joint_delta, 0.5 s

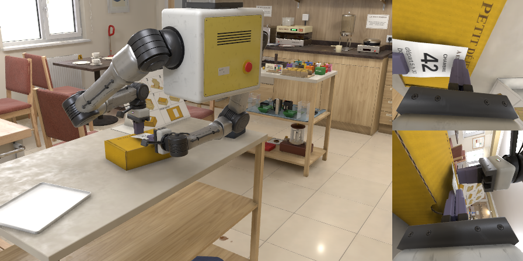R joints 20 15 -93 104 -66 -95 3, 333 14 99, 100 -4 -9, 9 -1 100, 0. L joints 51 18 -79 99 53 -93 -16, 430 10 104, 0 0 -100, 100 -4 0, 0. Torso joints 754. Base. Camera -955 973 665, 69 -65 -32, -68 -73 0

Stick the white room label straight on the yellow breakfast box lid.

R498501500502499500499513 L491497494485489515493500
